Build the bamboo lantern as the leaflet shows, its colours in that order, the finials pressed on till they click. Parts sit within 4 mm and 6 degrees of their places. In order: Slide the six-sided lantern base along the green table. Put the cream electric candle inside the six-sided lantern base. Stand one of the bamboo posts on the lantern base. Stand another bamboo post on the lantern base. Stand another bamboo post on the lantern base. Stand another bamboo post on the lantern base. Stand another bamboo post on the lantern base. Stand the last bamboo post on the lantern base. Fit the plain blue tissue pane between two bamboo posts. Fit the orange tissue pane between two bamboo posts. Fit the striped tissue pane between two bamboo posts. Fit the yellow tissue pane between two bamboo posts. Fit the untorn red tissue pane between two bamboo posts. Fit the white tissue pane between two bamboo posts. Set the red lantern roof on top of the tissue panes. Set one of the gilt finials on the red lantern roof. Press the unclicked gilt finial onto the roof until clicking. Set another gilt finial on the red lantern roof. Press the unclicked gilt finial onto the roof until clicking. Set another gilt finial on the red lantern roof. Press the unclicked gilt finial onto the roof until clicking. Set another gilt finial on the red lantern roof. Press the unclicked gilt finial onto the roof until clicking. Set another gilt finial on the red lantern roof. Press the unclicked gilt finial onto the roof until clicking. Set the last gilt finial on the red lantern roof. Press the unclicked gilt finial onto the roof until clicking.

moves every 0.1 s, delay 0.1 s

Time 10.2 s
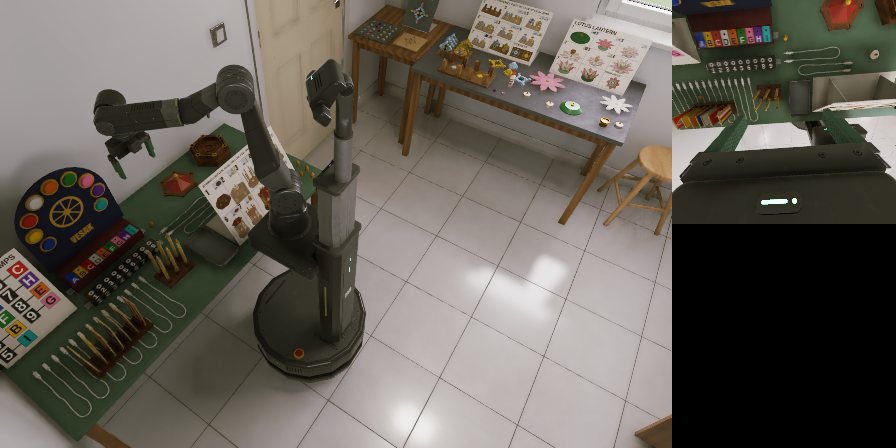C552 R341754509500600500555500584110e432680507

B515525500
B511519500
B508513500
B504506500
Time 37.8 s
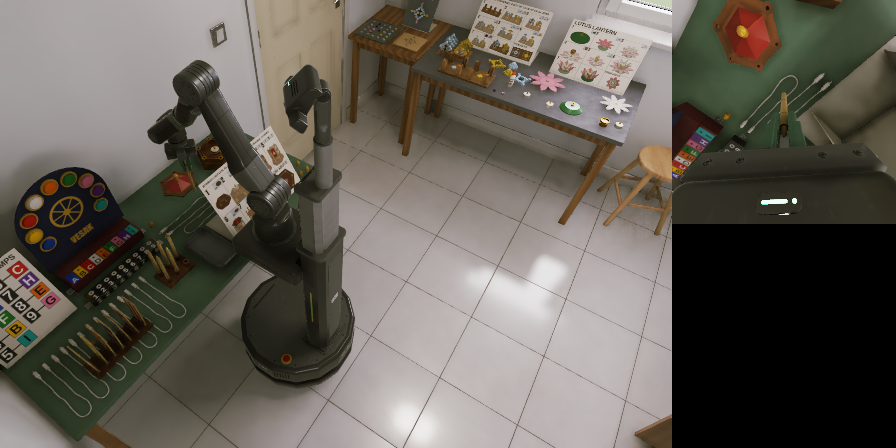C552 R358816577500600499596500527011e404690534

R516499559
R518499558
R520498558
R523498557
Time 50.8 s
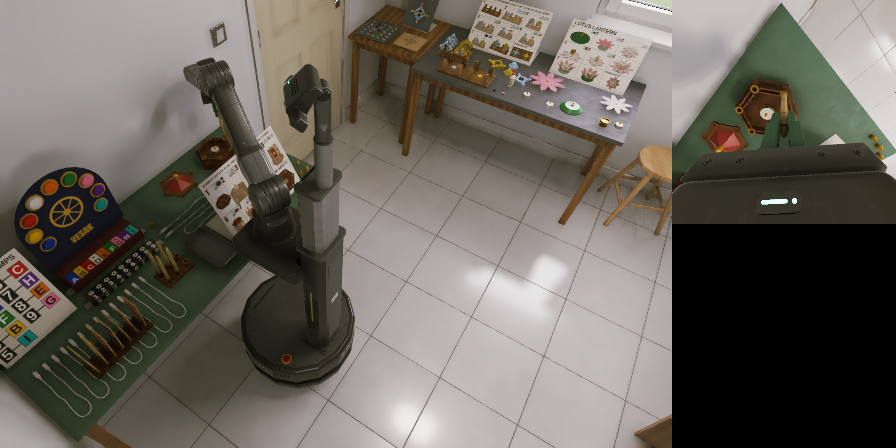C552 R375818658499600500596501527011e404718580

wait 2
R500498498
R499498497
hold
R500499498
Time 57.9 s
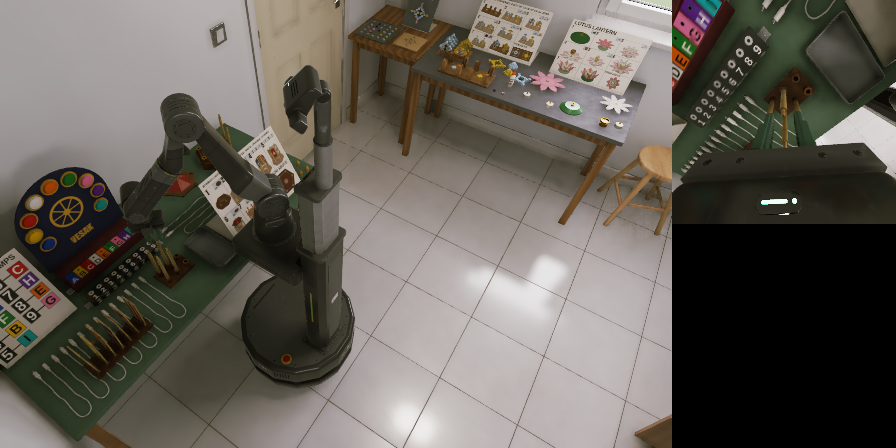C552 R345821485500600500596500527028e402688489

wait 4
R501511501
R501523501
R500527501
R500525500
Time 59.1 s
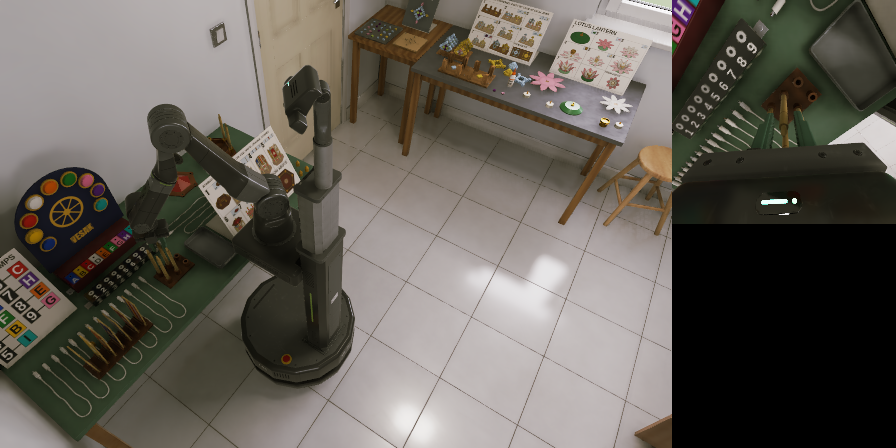C552 R345833485500600500596500527028e393694486

hold
hold
hold
hold
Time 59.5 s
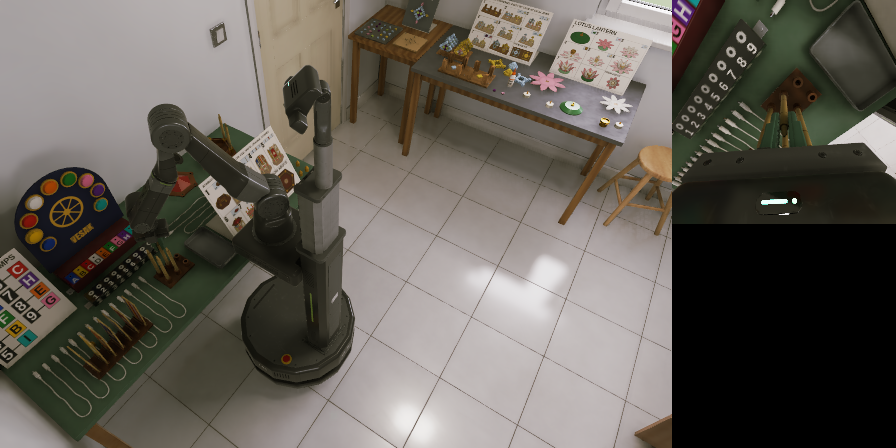C552 R345833485500600500596500527011e393694486

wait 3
R501485500
R501472503
R502472514500499500500
R503479528
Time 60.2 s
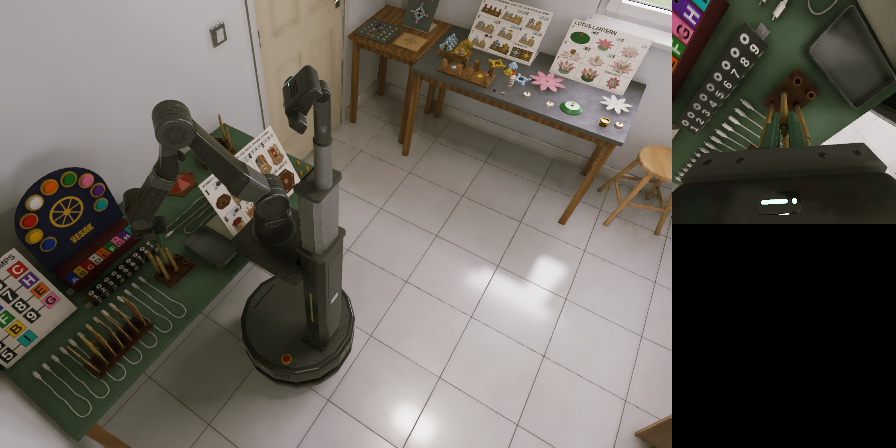C552 R345825487500600500596500527011e399690490

R503488544500498500500
R504494555500497500500
R505497560500497500500
R505497561501498500500
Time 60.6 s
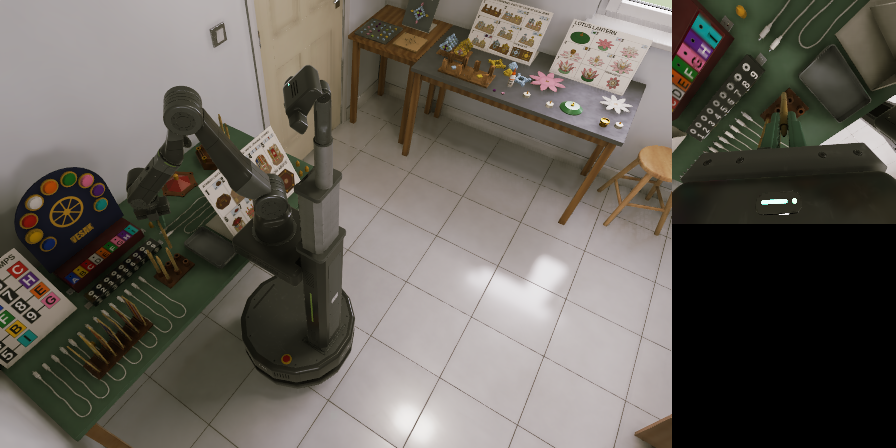C552 R346821504500600499595500530011e401688498

R505497561501498500500
R504497561501497500500
R504497562501497500500
R505497562501498500500
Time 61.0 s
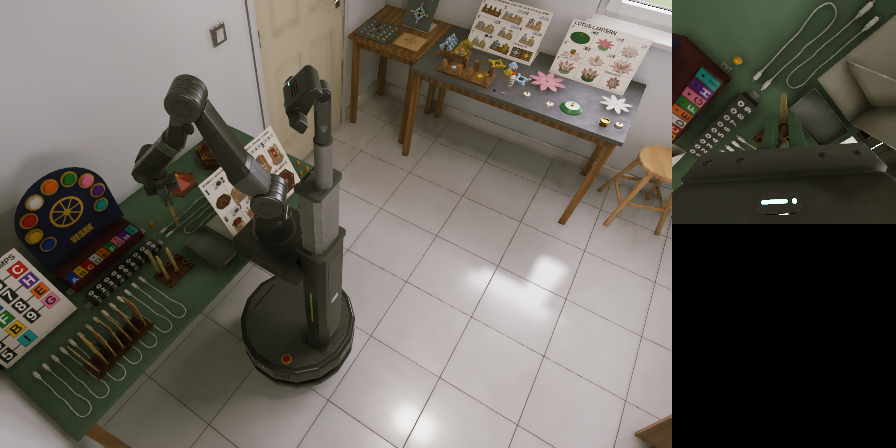C552 R348819530500600499594500534011e401687511

R505497561501498501500
R505497561501497500500
R504497561501497500500
R504497561501497500500
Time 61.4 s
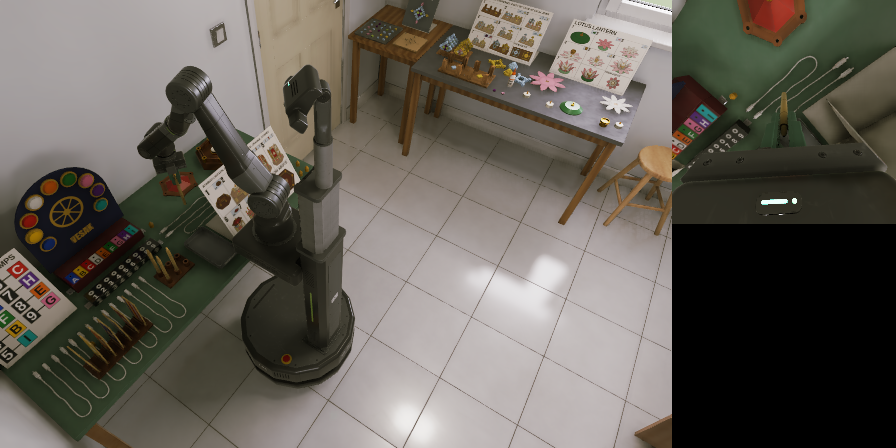C552 R350818558500600499593500537011e400689524

R505497561501497500500
R505497561501498500500
R504497561501498500500
R504497561501497500500
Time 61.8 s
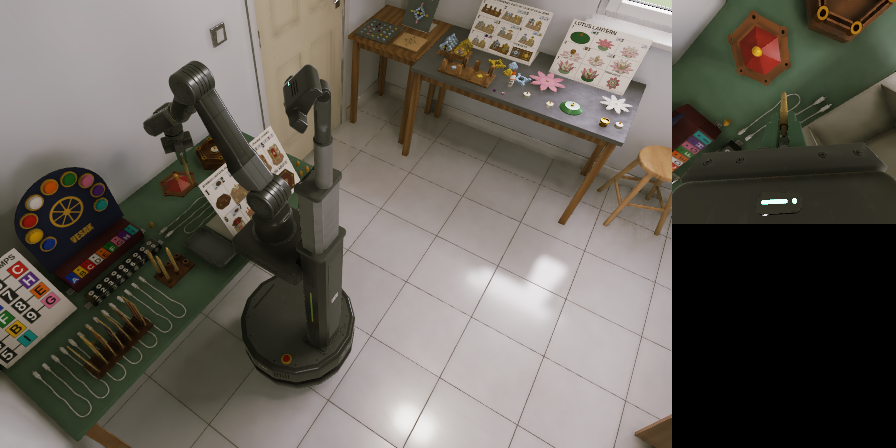C552 R351817585500600499591500541010e398694537

R505496560501497500500
R505496560501498500500
R505497560501498500500
R505497559501497500500
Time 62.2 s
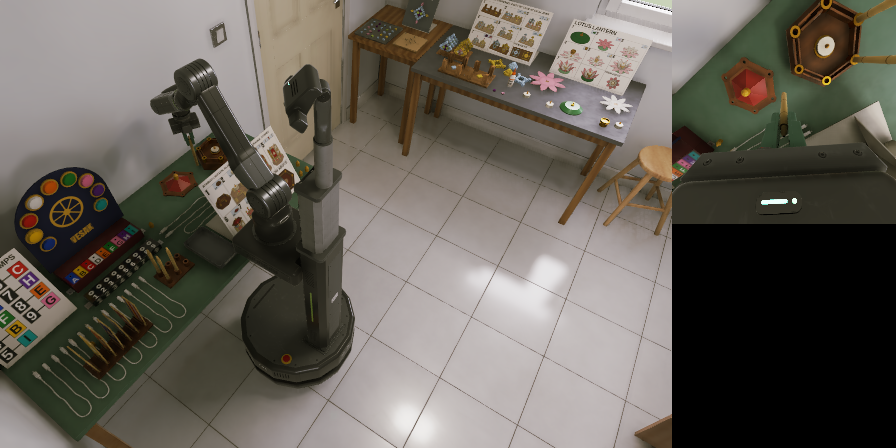C552 R353816612500600500590500545010e397701552

R504496559500497500500
R504496559500498500500
R505497558501498500500
R505498553501498500500
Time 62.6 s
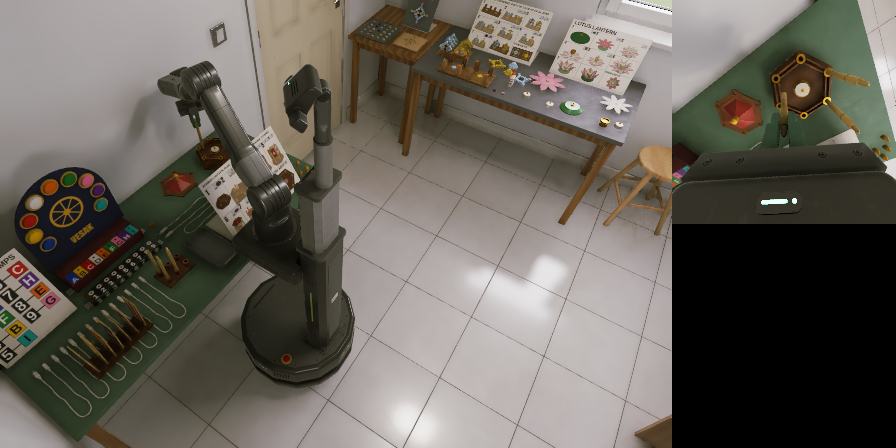C552 R355814639500600499588500548010e395713568

R503505539501498501500
R502511522
R501508509501499500500
hold
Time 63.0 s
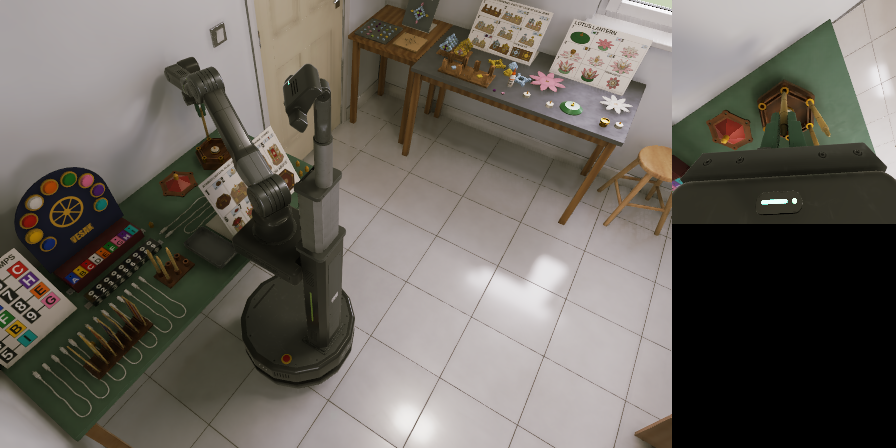C552 R356817657500600500586500550010e394725579

hold
hold
hold
hold
R500499497
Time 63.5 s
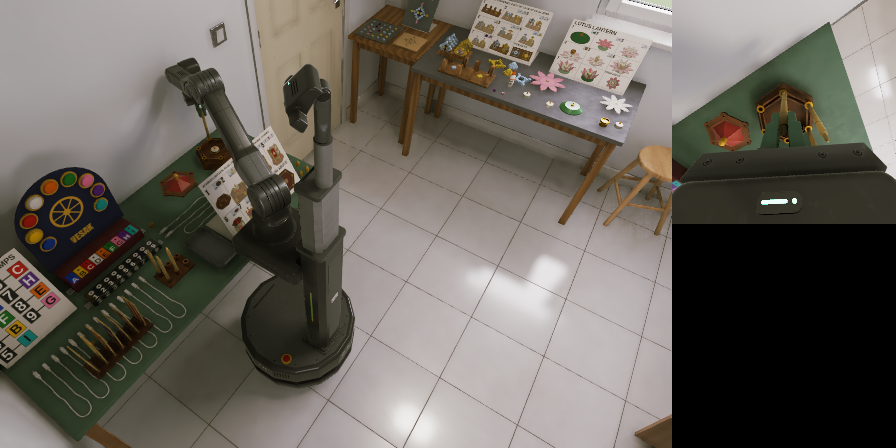C552 R356817658500600500586500551010e394726580

R499498497
hold
hold
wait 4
R501504498
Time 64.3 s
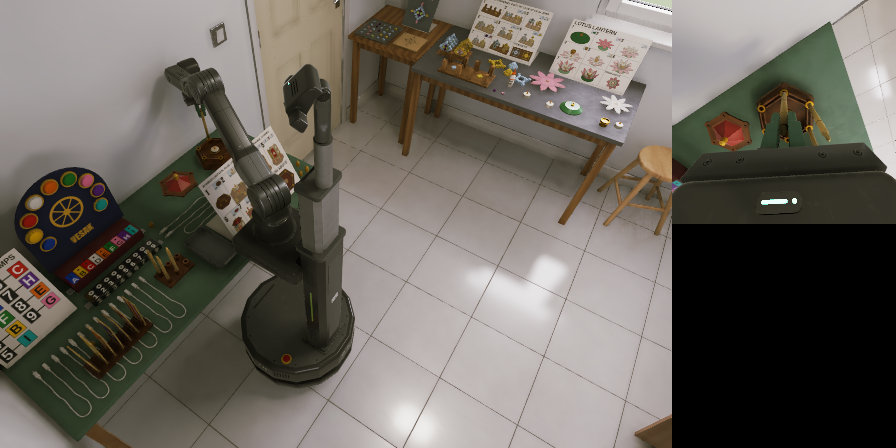C552 R356817658500600500586500551010e394725579

R501509498
R501511498
R501511498
R501512498
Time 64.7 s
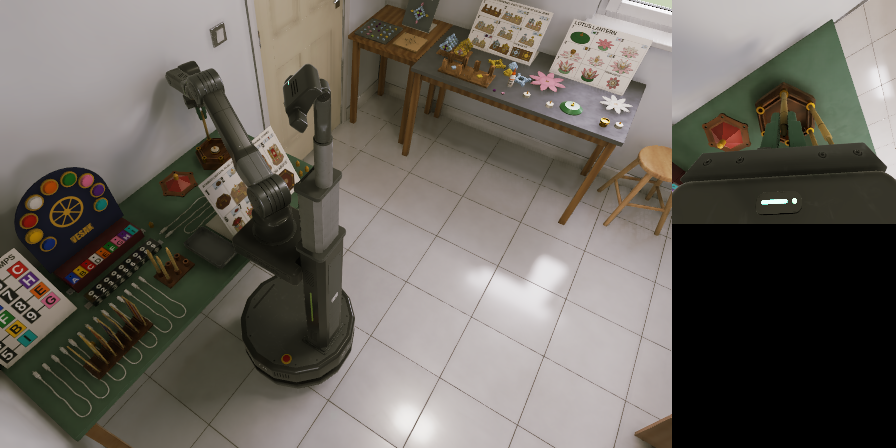C552 R356821657500600500586500551010e394726580

R500510499
R500506499
hold
hold
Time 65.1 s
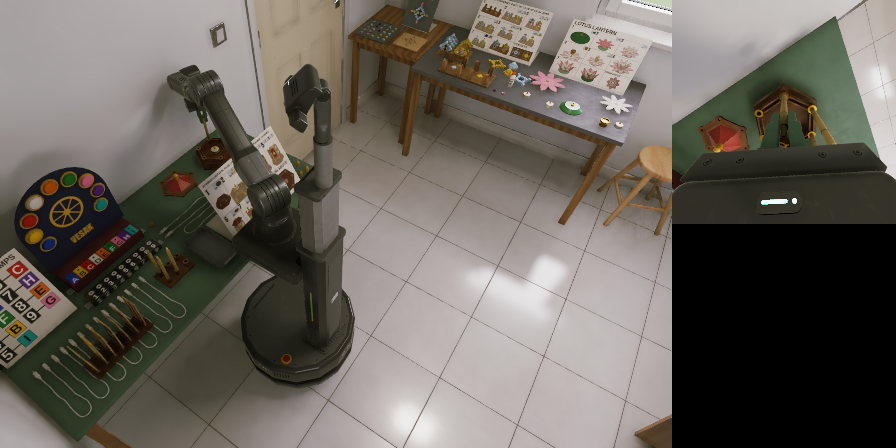C552 R356825657500600500586500551011e393728581

R501499498500500500514
hold
hold
hold
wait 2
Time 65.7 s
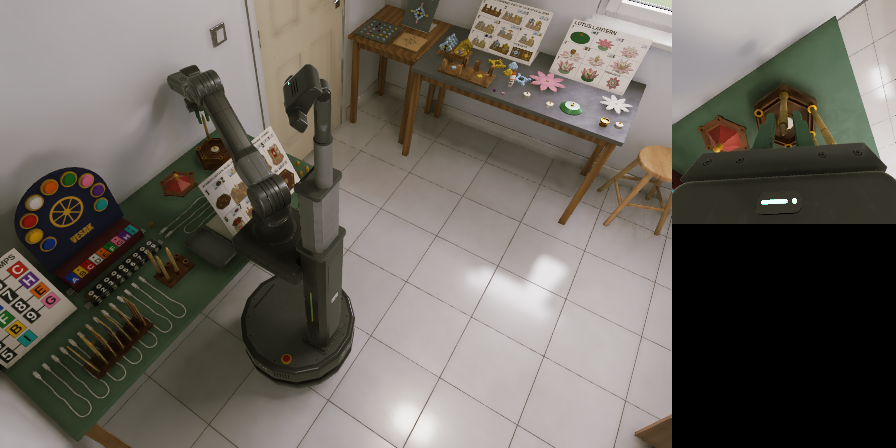C552 R356825657500600500586500551025e393728581

hold
hold
R500492499
R500483499
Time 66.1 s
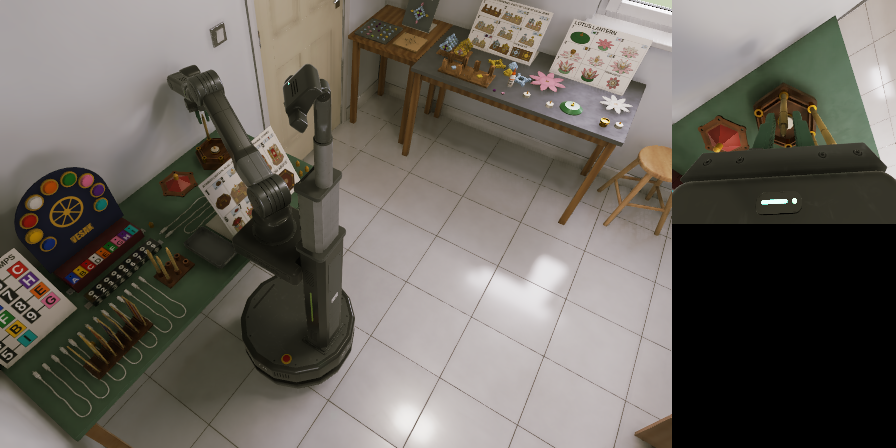C552 R356825657500600500586500551025e393728581

R500473499
R500467496500500500503
R499466485
R497469471
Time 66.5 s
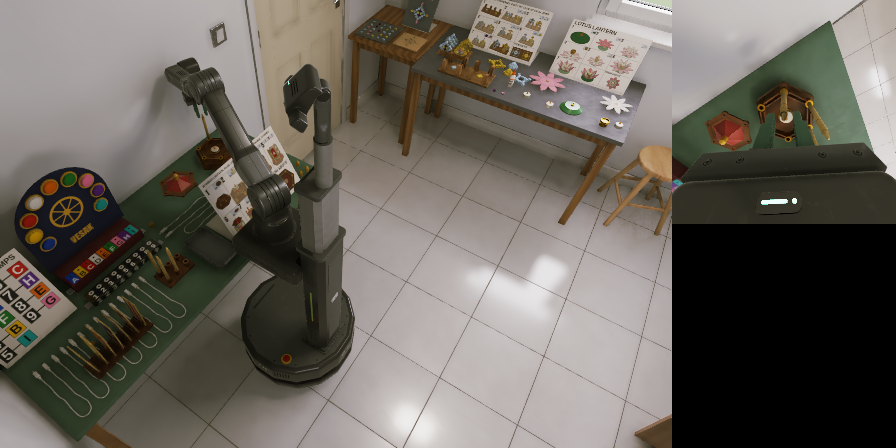C552 R356815657500600500586500551025e394724578

R496481453
R495495440
R494501435
R494502435
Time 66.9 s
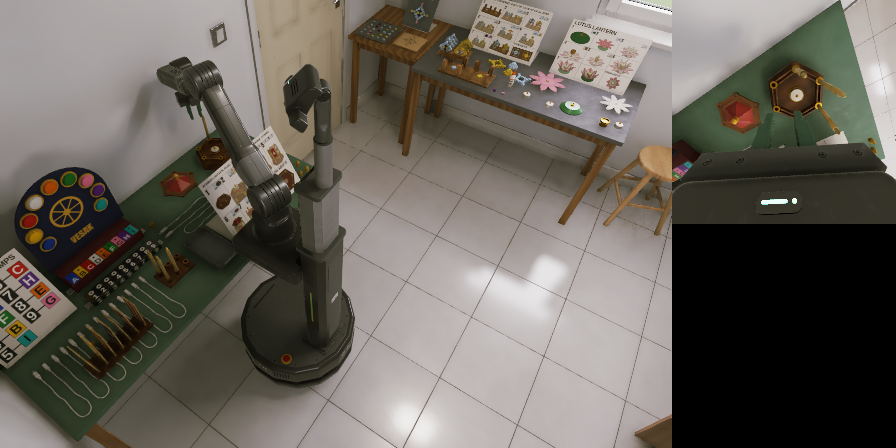C552 R354807638500600500586500551028e397709565

R494501434
R494501434
R494502435
R494502435
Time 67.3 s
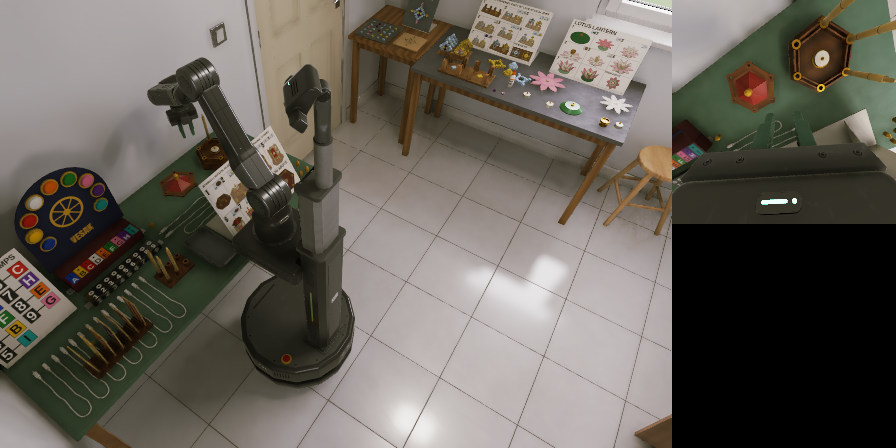C552 R351808609500600500586500551028e399698548

R494501435
R494501435
R494502436
R494502436
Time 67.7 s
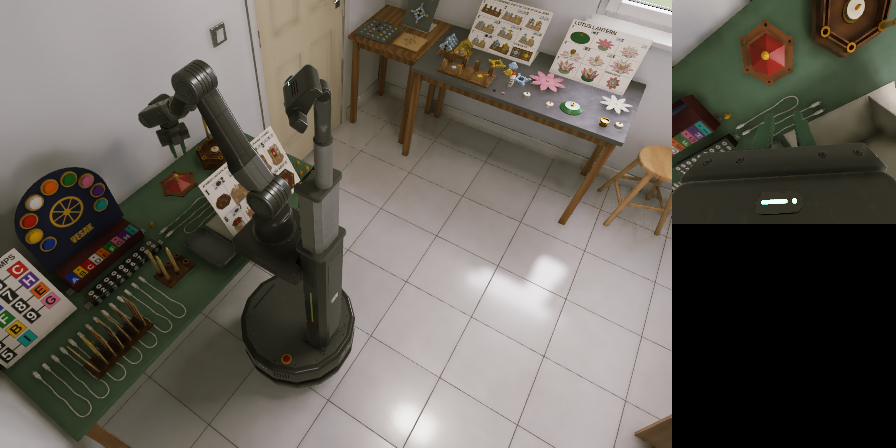C552 R349809580500600501586500551028e401691532

R494502435
R494501435
R495501435
R494502436
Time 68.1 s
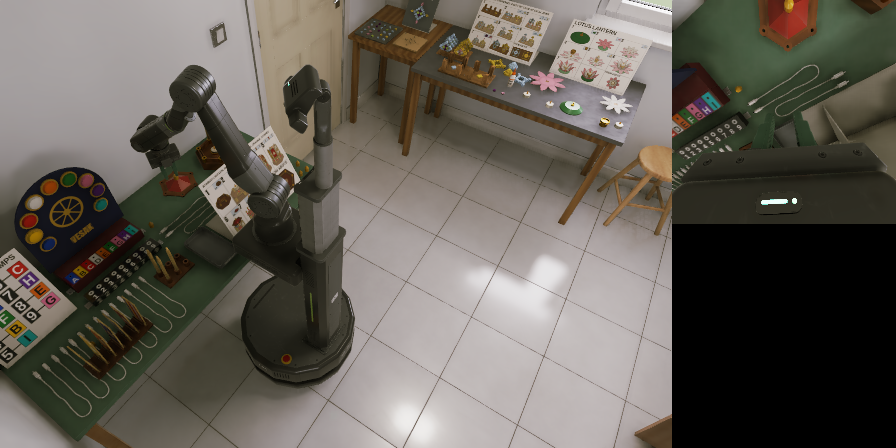C552 R346810551500600501586499551028e404687519

R494502436
R494501436
R494501435
R493502435
